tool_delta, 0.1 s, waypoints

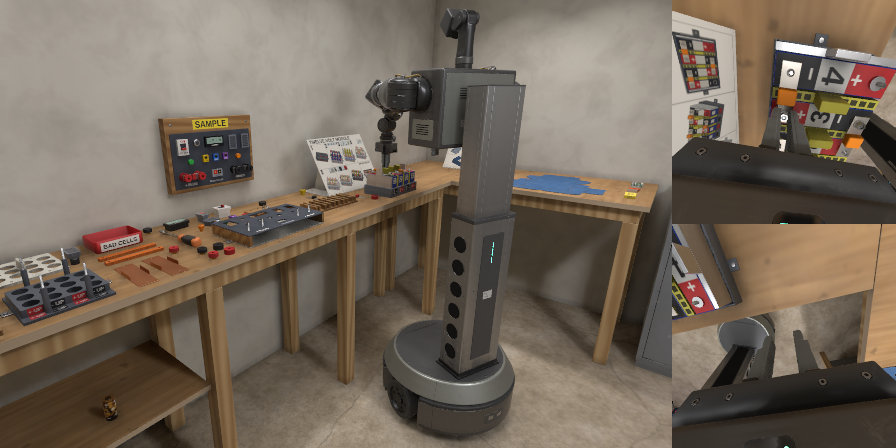R 516 288 2124, 0 100 0, 64 0 77, 27. L 255 348 2091, 0 100 0, 70 0 -71, 10. Base. Camera 1321, 0 30 95, 100 0 0

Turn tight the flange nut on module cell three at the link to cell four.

R500499500500500499500 L499500501500500499510 B500500500
